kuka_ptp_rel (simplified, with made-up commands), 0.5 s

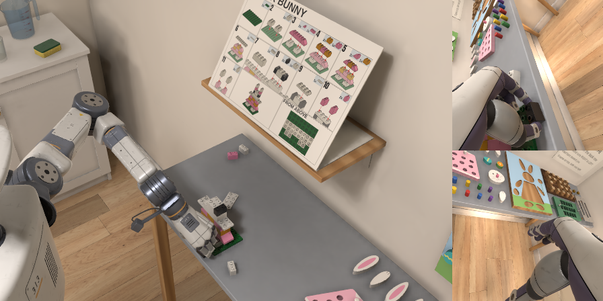R joints 68 62 -42 135 -112 102 -120, 444 -238 1027, 0 0 -100, 100 0 0, 96, tips 15 -12 123, 21 106 124, 4 106 125, -13 107 122, -28 104 102. L joints 44 78 -65 133 45 -46 10, 435 255 820, 24 19 -95, -64 77 0, 16, tips 15 -23 124, 15 -65 125, 6 -44 73, -10 -40 65, -22 -39 58. Torso joints 623. Base. Camera 449 -612 1944, 4 75 -66, 100 -6 0

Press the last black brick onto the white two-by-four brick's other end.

R: PTP_REL {A1 -0.08, A2 0.02, A3 -0.04, A4 0.00, A5 -0.08, A6 -0.08, A7 -0.01}
L: PTP_REL {A1 7.90, A2 -1.53, A3 2.83, A4 5.79, A5 -0.34, A6 -17.03, A7 16.67}
L: GRIP(0.5)
L: SET_thumb({thumb_x 1.6, thumb_y -7.5, thumb_z -2.6})
L: SET_index({index_x 1.4, index_y 6.1, index_z -2.5})
L: SET_middle({middle_x 0.1, middle_y -0.3, middle_z -4.3})
L: SET_ring({ring_x 0.1, ring_y 0.2, ring_z -4.4})
L: SET_little({little_x 0.3, little_y -0.8, little_z -2.6})
